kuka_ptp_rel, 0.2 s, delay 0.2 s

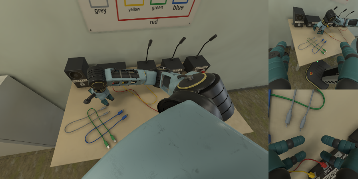R joints 38 35 -52 120 43 -101 51, 431 -115 73, 23 5 -97, 96 17 23, 29, tips 18 -23 109, 19 22 110, -19 22 110, -19 -23 110. L joints 88 119 -70 126 -26 73 -132, 326 296 361, 31 -81 -49, -81 -49 31, 112, tips 19 66 131, 19 -66 131, -19 -66 131, -19 66 131. Torso joints 650. Base. Head -45 56. Camera 102 -49 578, 39 -40 -83, -71 -71 0

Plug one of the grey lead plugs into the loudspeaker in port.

R: PTP_REL {A1 1.26, A2 -3.48, A3 -2.05, A4 -4.98, A5 1.60, A6 -0.95, A7 7.15}
R: GRIP(23.3)
R: SET_index({index_x 0.0, index_y 0.5, index_z 1.4})
R: SET_middle({middle_x 0.0, middle_y 1.5, middle_z 1.4})
R: SET_ring({ring_x 0.0, ring_y -0.6, ring_z 0.9})
L: PTP_REL {A1 -0.01, A2 0.04, A3 -0.09, A4 0.06, A5 -0.03, A6 -0.06, A7 -0.08}
